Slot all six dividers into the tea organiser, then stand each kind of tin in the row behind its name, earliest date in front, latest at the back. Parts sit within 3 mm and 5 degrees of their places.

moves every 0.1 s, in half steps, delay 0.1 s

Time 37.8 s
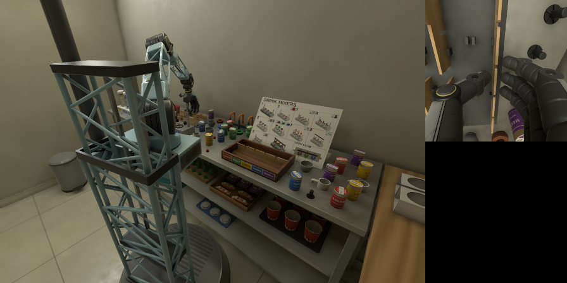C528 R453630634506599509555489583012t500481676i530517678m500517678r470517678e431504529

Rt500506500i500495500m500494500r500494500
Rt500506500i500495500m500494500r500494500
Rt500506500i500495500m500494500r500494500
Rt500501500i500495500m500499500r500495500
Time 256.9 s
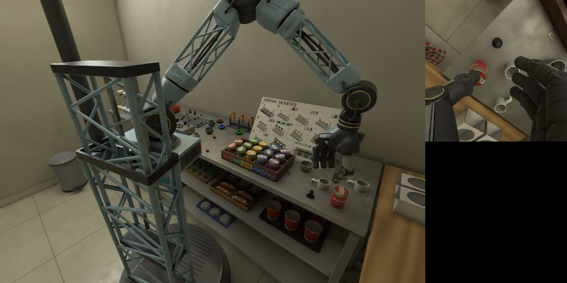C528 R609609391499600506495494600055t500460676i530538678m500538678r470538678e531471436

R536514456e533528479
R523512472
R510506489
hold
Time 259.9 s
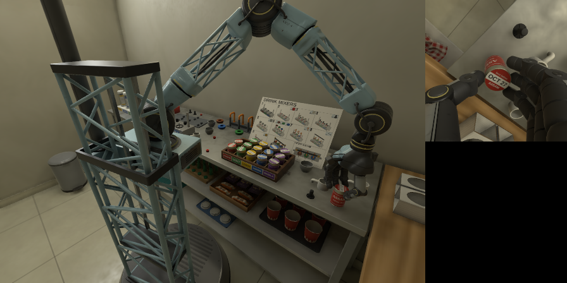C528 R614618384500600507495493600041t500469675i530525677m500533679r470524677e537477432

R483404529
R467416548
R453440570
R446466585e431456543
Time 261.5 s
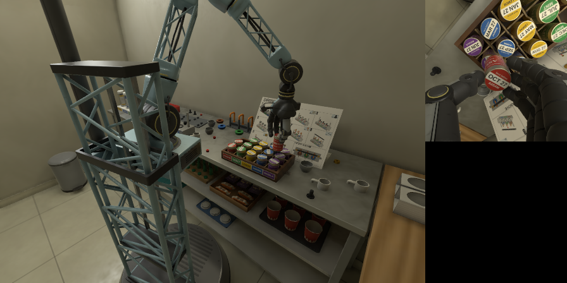C528 R571597451500600506495494600041t500469675i530525677m500533679r470524677e484448453

R439500593
R439498593
R439500593
R441502593
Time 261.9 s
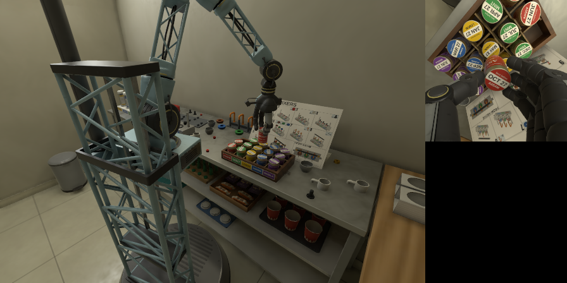C528 R558597471500600506495494600041t500469675i530525677m500533679r470524677e475446455

R443504590
R445508582e472502524
R456518565
R469526547
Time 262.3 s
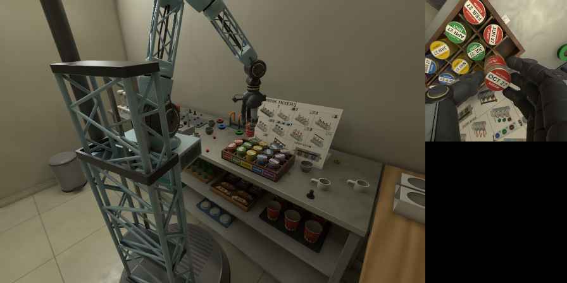C528 R546598490500600506495494600041t500469675i530525677m500533679r470524677e469446460

R485522526
R495510511
R499502502
hold
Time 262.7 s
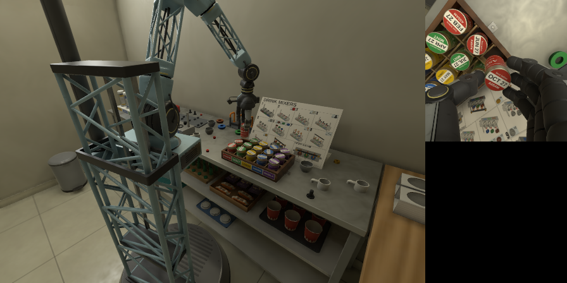C528 R542602495500600506495494600041t500469675i530525677m500533679r470524677e469447463

hold
R501526498502500501500
R500554496504500500500
R502566496504500500500
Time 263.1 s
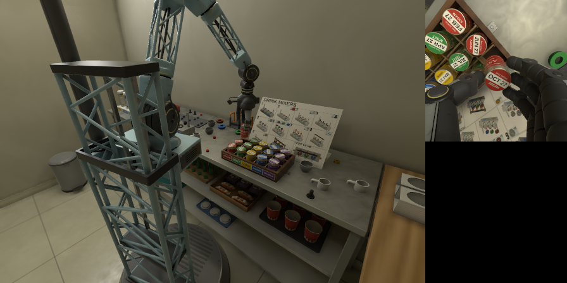C528 R543606494500600507495493600041t500469675i530525677m500533679r470524677e473449466

R499560497504500500500
R498550499
R500538500
R501528498
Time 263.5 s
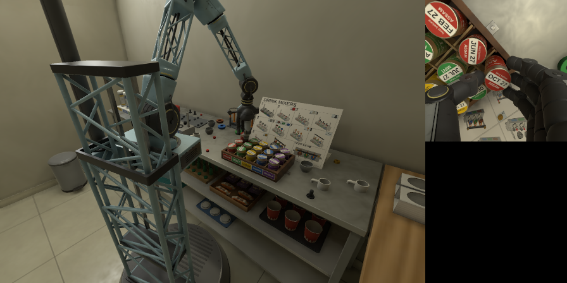C528 R543618494500600509495491599041t500469675i530525677m500533679r470524677e481453470

R501522498
R500512500
hold
hold
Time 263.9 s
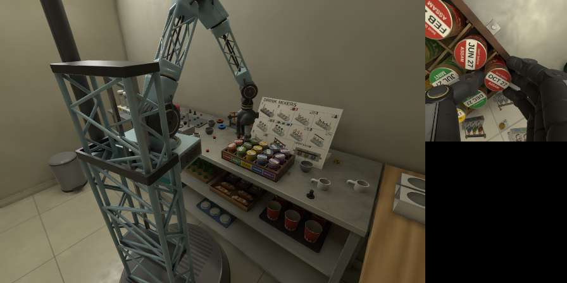C528 R543622494500600510495490599041t500469675i530525677m500533679r470524677e483455472

hold
Rt500504499m500493498
Rt500501500m500497500
R500500500t500499500m500501500
Ri500501500r500501500
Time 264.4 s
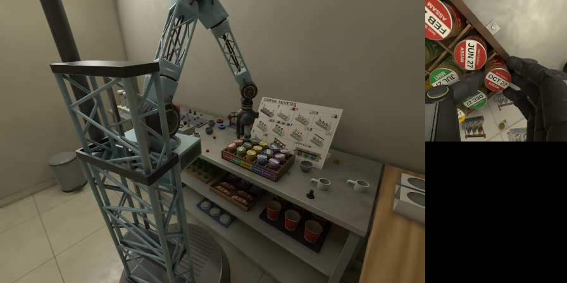C528 R543622494500600510495490599042t500468676i530525677m500534679r470524677e483455471

Rt500499500i500502500m500501500r500502500
Rt500499500
Rt500497500i500504500m500503500r500504500
Rt500493500i500509500m500507499r500509500
Rt500493500i500510501m500506499r500511501
Ri500508501m500502499r500509501
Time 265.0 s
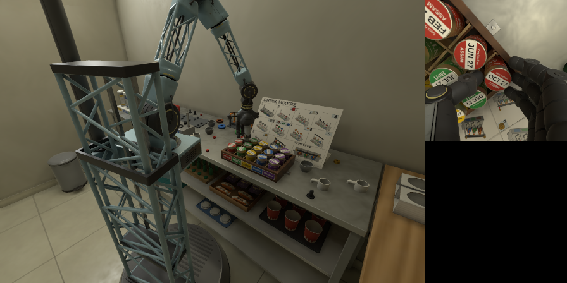C528 R543622494500600510495490599052t500464676i530532677m500540679r470531677e483455471

Rt500497500m500499500
Rm500498500r500503500
Ri500501500m500498500
Ri500501500
R501500503
hold
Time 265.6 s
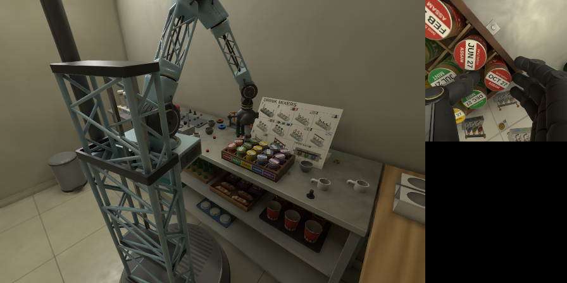C528 R543622494500600510495490599056t500460676i530538678m500539678r470538678e483455472

R499494502
R500470500
R500444500e457476478
R501426498498490504500e454474472
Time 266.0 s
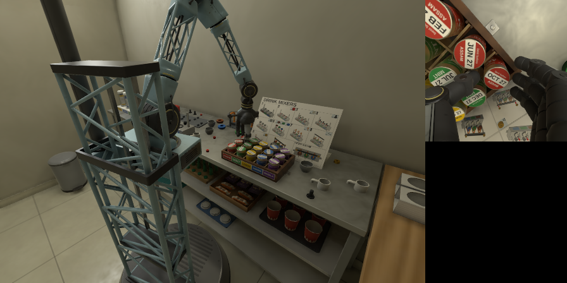C528 R543618495500600510495490599056t500460676i530538678m500539678r470539678e479452469

R504424497496480507500
R508432497495474511500
R507440499492470512500
R506442501489466512500
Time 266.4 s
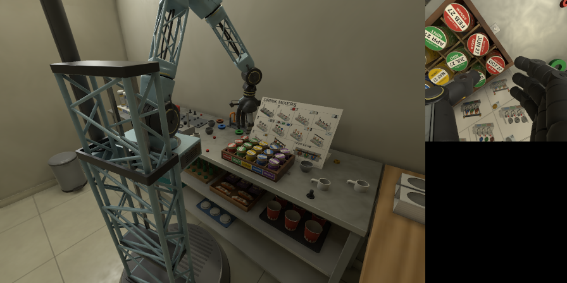C528 R543603494493600507481492598056t500460676i530538678m500539678r470539678e474448463

R506442501489466512500
R506442501490466511500
R508444502490466511500
R508444502487466512500
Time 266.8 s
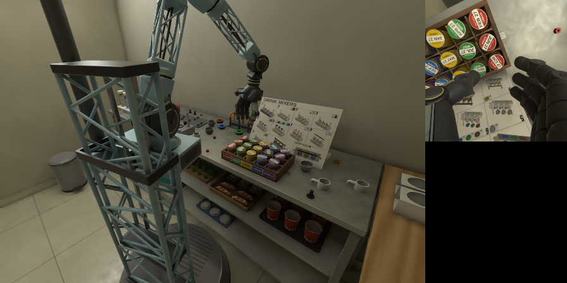C528 R544590494485599497457496590056t500460676i530538678m500539678r470539678e473447461

R508444502488468510500
R506444501489472508500
R504446500492478507500e492500503
R504466502495488504500
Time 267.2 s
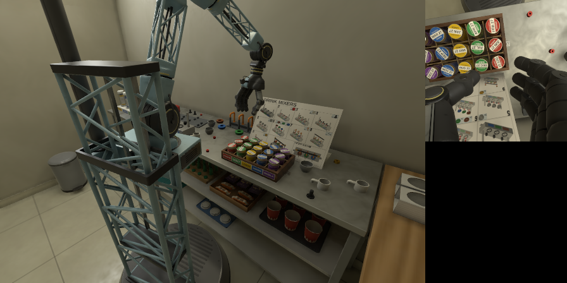C528 R546578494481597486438500578056t500460676i530538678m500539678r470539678e472447460

hold
R501500498
hold
hold
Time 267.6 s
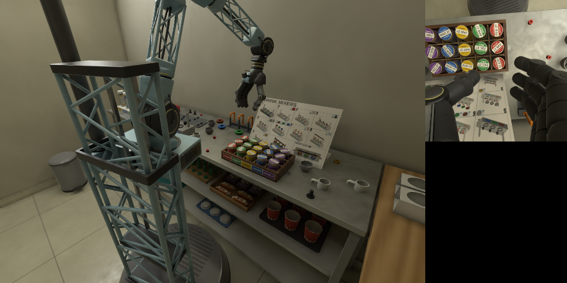C528 R546575494480597484435500576056t500460676i530538678m500539678r470539678e472447461

hold
hold
hold
hold
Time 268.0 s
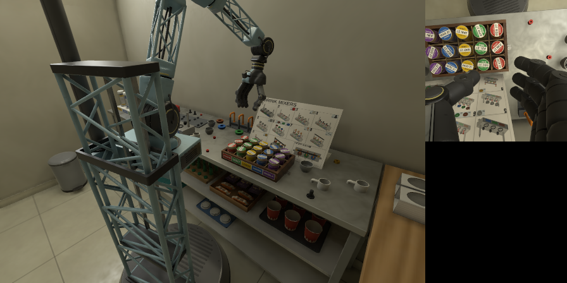C528 R546575494480597484436500576056t500460676i530538678m500539678r470539678e472447461

hold
hold
hold
hold
